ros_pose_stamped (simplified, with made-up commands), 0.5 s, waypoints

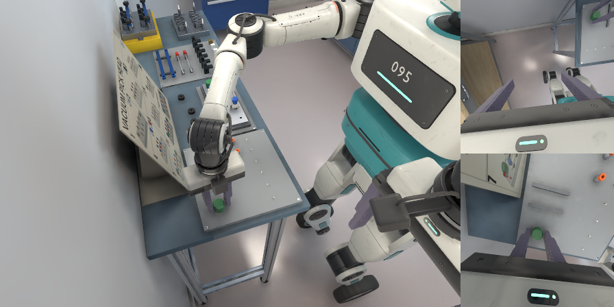R 520 -16 22, 0 0 -100, -100 -8 0, 37. L 340 275 249, 0 0 -100, 0 -100 0, 128. Base. Camera 568 323 653, -16 -60 -78, -95 30 -4
right_pose: {position: {x: 0.5199, y: -0.0165, z: 0.0222}, orientation: {x: 0.737, y: -0.676, z: 0.001, w: 0.001}}
right_gripper: {position: 0.0368}
left_pose: {position: {x: 0.3397, y: 0.2747, z: 0.2494}, orientation: {x: 1.000, y: 0.000, z: 0.000, w: 0.000}}
left_gripper: {position: 0.1280}
base: {forward: 0.0000, left: 0.0000, turn_left: 0.000}

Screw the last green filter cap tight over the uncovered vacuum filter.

right_pose: {position: {x: 0.5198, y: -0.0164, z: 0.0460}, orientation: {x: 0.736, y: -0.676, z: 0.001, w: 0.000}}
right_gripper: {position: 0.0199}
left_pose: {position: {x: 0.3394, y: 0.2745, z: 0.2492}, orientation: {x: 1.000, y: 0.000, z: 0.000, w: 0.000}}
base: {forward: -0.0002, left: 0.0000, turn_left: 0.000}
